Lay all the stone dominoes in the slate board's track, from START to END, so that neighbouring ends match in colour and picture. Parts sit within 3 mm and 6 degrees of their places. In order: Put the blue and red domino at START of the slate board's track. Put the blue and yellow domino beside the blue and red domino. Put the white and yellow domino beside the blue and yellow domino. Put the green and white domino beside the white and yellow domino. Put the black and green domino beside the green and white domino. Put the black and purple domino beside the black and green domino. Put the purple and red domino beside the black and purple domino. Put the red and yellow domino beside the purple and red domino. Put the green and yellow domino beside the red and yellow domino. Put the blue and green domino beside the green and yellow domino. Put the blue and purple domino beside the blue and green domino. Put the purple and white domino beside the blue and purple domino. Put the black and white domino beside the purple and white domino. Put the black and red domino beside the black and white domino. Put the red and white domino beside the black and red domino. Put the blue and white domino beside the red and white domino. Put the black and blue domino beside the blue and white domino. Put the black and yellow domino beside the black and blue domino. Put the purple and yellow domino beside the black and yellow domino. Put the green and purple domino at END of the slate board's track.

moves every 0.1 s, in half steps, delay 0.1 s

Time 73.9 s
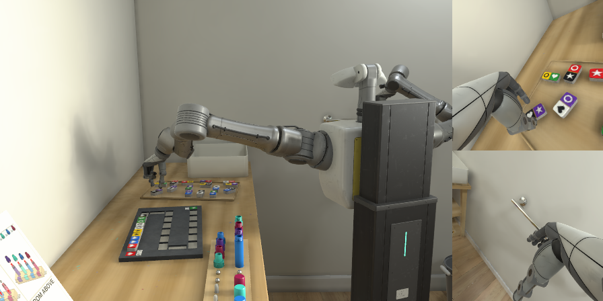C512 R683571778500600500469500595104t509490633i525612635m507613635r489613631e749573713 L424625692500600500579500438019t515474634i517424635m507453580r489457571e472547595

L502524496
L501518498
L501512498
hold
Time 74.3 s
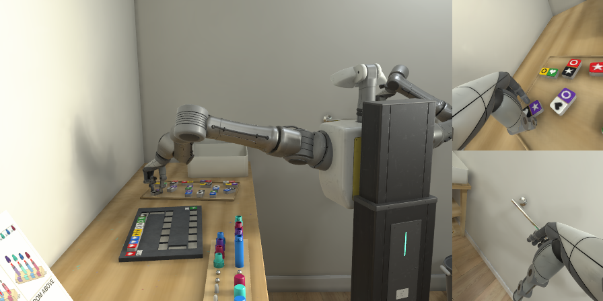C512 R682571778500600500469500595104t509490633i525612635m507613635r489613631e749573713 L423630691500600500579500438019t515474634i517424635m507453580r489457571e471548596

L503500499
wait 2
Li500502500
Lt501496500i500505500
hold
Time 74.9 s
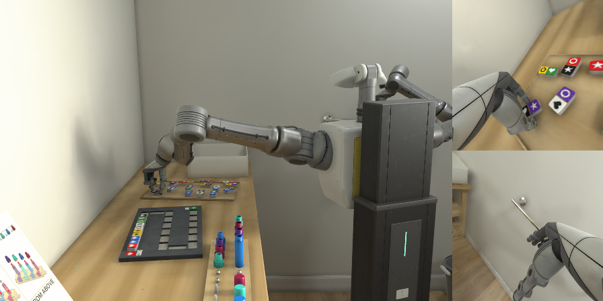C512 R682571778500600500469500595104t509490633i525612635m507613635r489613631e749573713 L424631691500600500579500439019t515474634i517425635m507453580r489457571e471548596

Li500505500
Lt501497500i500505500
Li500505500
Lt500501500i500502499
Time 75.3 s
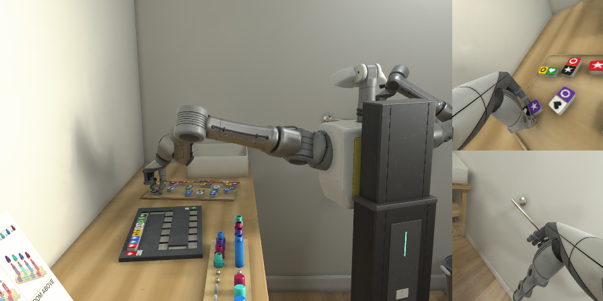C512 R682571778500600500469500595104t509490633i525612635m507613635r489613631e749573713 L424631691500600500579500438012t515470634i517430636m507453580r489457571e471548596

Lt500495499i500507498m500500499r500500499
Lt501488497i502512496m500500496r500500497
Lt501484496i502514496
Lt501484496m500500497r500500497
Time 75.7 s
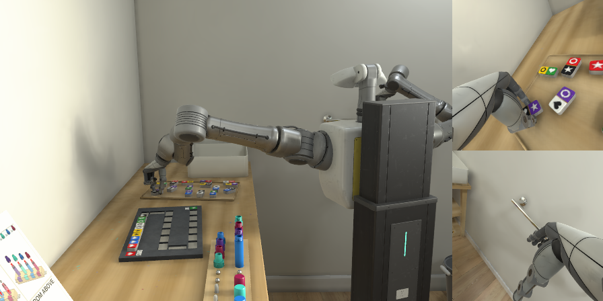C512 R682571778500600500469500595104t509490633i525612635m507613635r489613631e749573713 L424631691500600500579500439011t515470634i517433635m507453577r489456569e471548596

L501490498t501484496i502514496m500500497r500500497
L501482498t501485496m500500497r500500497
L501470498t501485496m500500497r500500497
L503462495502498501500t501485495m500500497r500499497
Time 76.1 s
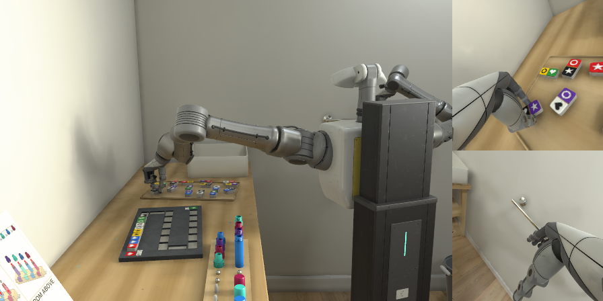C512 R682571778500600500469500595104t509490633i525612635m507613635r489613631e749573713 L423629691500600500579500438010t515469634i517432635m507452574r489456566e471548596

L502456477502492501500t501485495m500500497r500499497
L502456453500486500500t501485496m500500497r500499497
L501468426500478500500t501485496i502515495m500500497r500499498
L500484405500470500500t501485496m500499498
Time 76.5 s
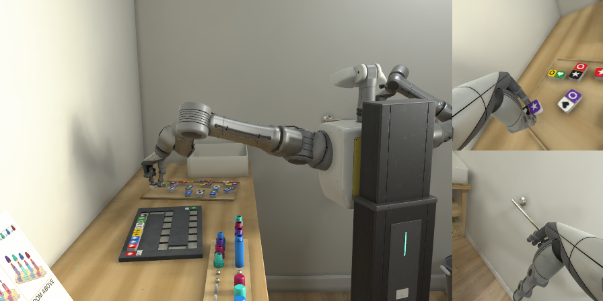C512 R682571778500600500469500595104t509490633i525612635m507613635r489613631e749573713 L424621685499600500583501444010t515469634i517432635m507452570r489455562e474545591

L500494390501466498500t501485496m500499498r500498499
L499498383499464497500t501485496e538480436
L499498378498462499500t501485496e540484437
L501500379498462499500t501485496
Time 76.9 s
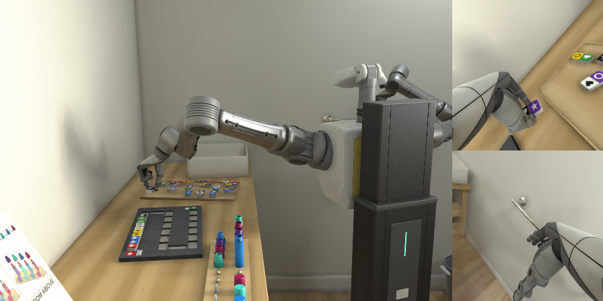C512 R682571778500600500469500595104t509490633i525612635m507613635r489613631e749573713 L423620665500600501593500463011t515469634i517432635m507451568r489453560e481539577

L501500379500462500500t501485496
L500504381500462500500t501485496
L499510392498466499500t501485496
L500516410498472499500t501485496e527494470
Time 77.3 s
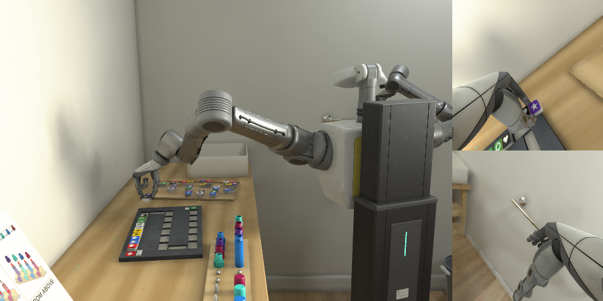C512 R683571778500600500469500595104t509490633i525612635m507613635r489613631e749573713 L423620638500600501600501493011t515469634i517432635m507451567r489453560e491535566

L500522432498478499500t501485496
L501524454500486500500t501485496
L502516477t501485496
L502506492498498499500t501485496
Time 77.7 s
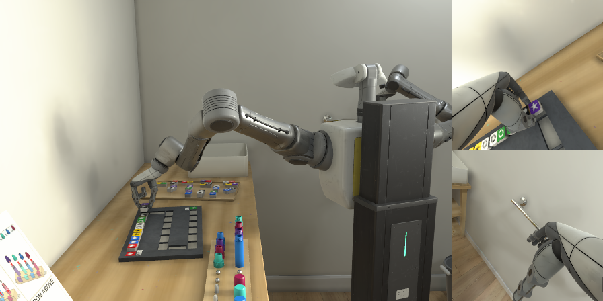C512 R682571778500600500469500595104t509490633i525612635m507613635r489613631e749573713 L423625625500600501600500507011t515469634i517432635m507451567r489453560e495534561

Lt501485496
Lt501485496
Lt501485496
L500504500501498503500t501485496
L498510499t501485496
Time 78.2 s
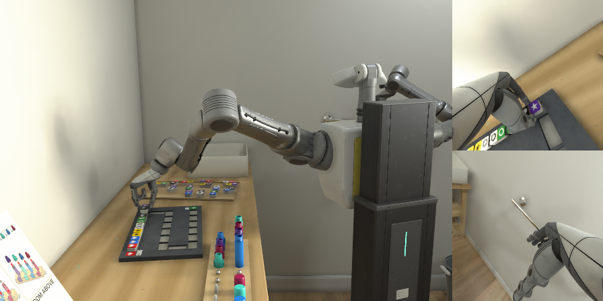C512 R682571778500600500469500595104t509490633i525612635m507613635r489613631e749573713 L423626625500600500600500507011t515469634i517432635m507451567r489453560e495534561

L498512499500498500500t501485496
L500510500t501485496
L501508498t501485496
L501506498t501485496
